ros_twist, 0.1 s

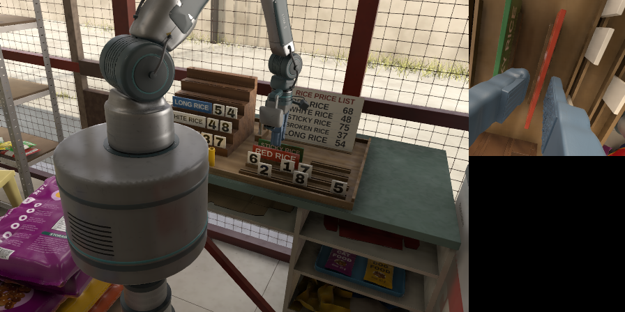R 449 -207 93, 0 1 -100, -100 -1 0, 20. Base. Camera -620 -513 594, 82 34 -45, 41 -91 5

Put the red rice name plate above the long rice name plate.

twist: {linear: {x: -0.003, y: 0.002, z: -0.015}, angular: {x: 0.00, y: 0.00, z: 0.00}}
gripper: {position: 0.020}
cmd_vel: {linear: {x: 0.000, y: 0.000}, angular: {z: 0.00}}
